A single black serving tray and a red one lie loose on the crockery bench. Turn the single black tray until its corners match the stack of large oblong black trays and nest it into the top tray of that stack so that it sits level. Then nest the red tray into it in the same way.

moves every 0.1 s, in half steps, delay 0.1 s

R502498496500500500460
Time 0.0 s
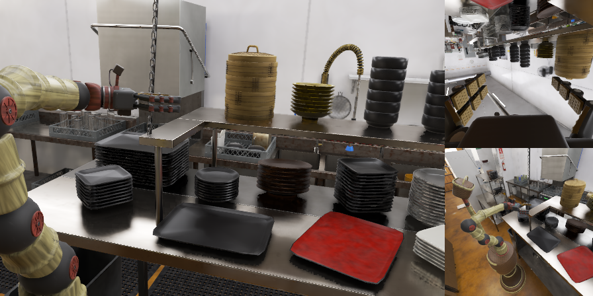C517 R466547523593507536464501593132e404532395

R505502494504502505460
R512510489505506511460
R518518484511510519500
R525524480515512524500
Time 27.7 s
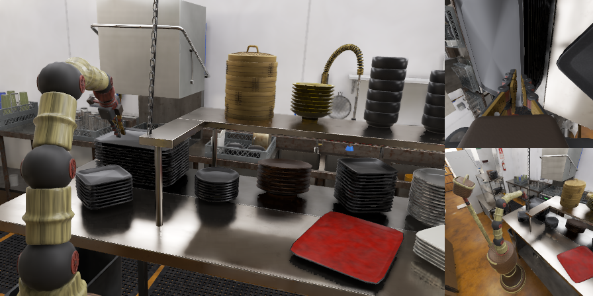C517 R393601631507582556476556421004e399532485

R494524546499510486500
R498528531
R501532512
R504522499
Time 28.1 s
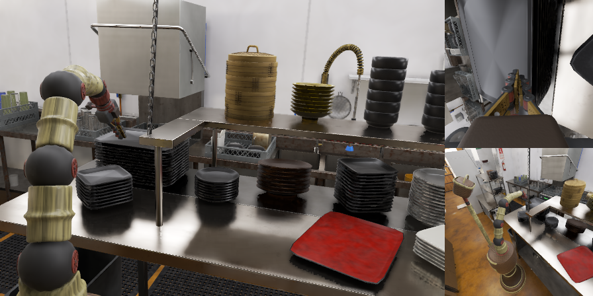C517 R392607639517582555476557421000e395538497

R505510494
R504502495
hold
hold
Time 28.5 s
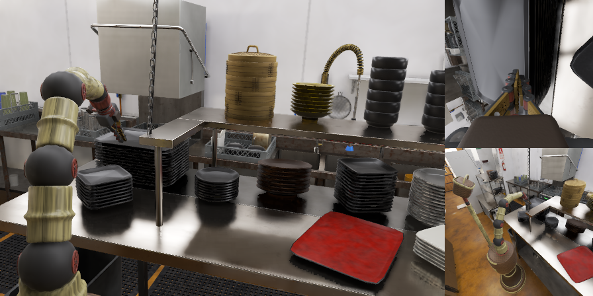C517 R393610639516582555476558422000e395538497

hold
hold
hold
R502496496
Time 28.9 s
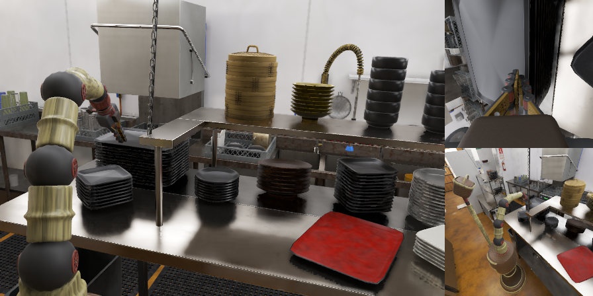C517 R392610639516582555477557422000e395539497

R503498500
R503500500
hold
hold
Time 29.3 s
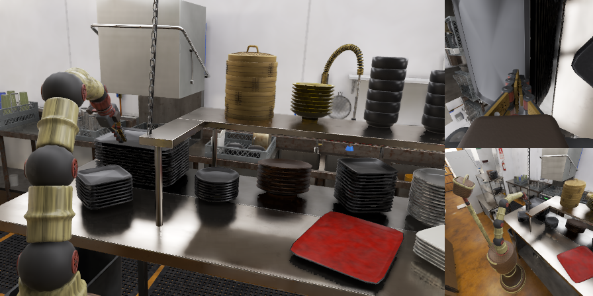C517 R392611640516582555477557422000e395539498

hold
hold
R502498496
R502502496
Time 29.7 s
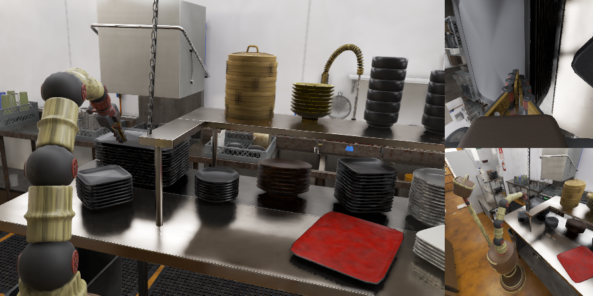C517 R392611640516582555477558422000e395539497

R503504498
R503502498
R502500496
R502502496
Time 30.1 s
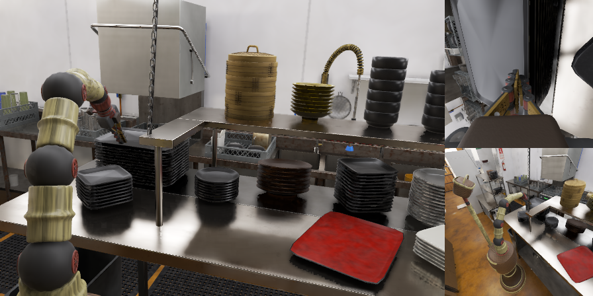C517 R392612640516582555476557422000e395539498

R502502496
R502502496
R502502496
hold
